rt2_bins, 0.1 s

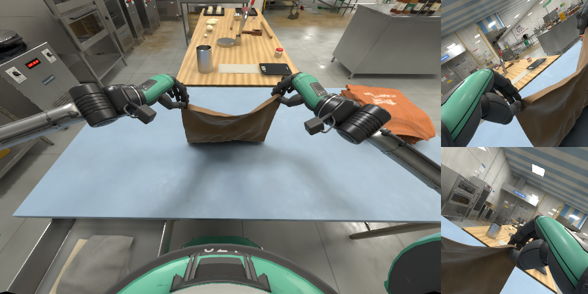R 511 -174 1069, 62 38 -69, 67 21 71, 0, tips 16 44 122, 21 56 125, 4 55 124, -12 52 122, -28 54 110. L 496 114 1057, 42 -36 -83, -76 36 -54, 0, tips 16 -43 121, 21 -56 124, 4 -56 124, -12 -54 122, -28 -56 110. Base. Head 0 48. Camera 113 0 1334, 61 0 -80, 0 -100 0

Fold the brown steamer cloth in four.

0 127 129 135 128 128 127 255 128 128 128 128 128 128 128 128 128 128 128 128 128 128 128 128 130 135 126 126 127 255 128 128 128 128 128 128 128 128 128 128 128 128 128 128 128 128 128 128 128 128
